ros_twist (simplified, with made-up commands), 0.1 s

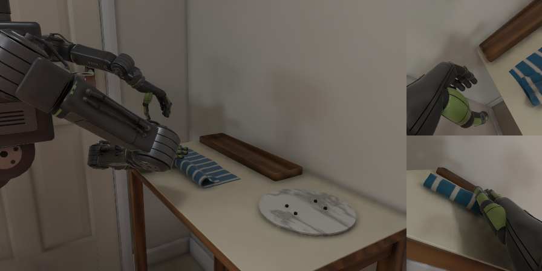R 421 91 -25, 57 11 -81, 82 -9 57, 30, tips 55 104 74, 27 143 97, 4 154 102, -18 145 97, -41 124 83. L 490 295 117, 6 0 -100, -100 0 -6, 58, tips 15 -10 125, 21 -83 125, 4 -83 125, -13 -83 122, -28 -86 109. Base. Camera 44 -886 396, 46 84 -28, 88 -48 0

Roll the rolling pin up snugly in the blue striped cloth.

right_twist: {linear: {x: 0.126, y: -0.003, z: 0.007}, angular: {x: 0.00, y: 0.00, z: 0.00}}
right_gripper: {position: 0.030}
right_thumb: {thumb_x: 0.000, thumb_y: 0.000, thumb_z: 0.000}
right_index: {index_x: 0.000, index_y: 0.000, index_z: 0.000}
right_middle: {middle_x: 0.000, middle_y: 0.000, middle_z: 0.000}
right_ring: {ring_x: 0.000, ring_y: 0.000, ring_z: 0.000}
right_little: {little_x: 0.000, little_y: 0.000, little_z: 0.000}
left_twist: {linear: {x: 0.000, y: 0.000, z: 0.000}, angular: {x: 0.00, y: 0.00, z: 0.00}}
left_gripper: {position: 0.058}
left_thumb: {thumb_x: 0.000, thumb_y: 0.000, thumb_z: 0.000}
left_index: {index_x: 0.000, index_y: 0.000, index_z: 0.000}
left_middle: {middle_x: 0.000, middle_y: 0.000, middle_z: 0.000}
left_ring: {ring_x: 0.000, ring_y: 0.000, ring_z: 0.000}
left_little: {little_x: 0.000, little_y: 0.000, little_z: 0.000}
cmd_vel: {linear: {x: 0.000, y: 0.000}, angular: {z: 0.00}}
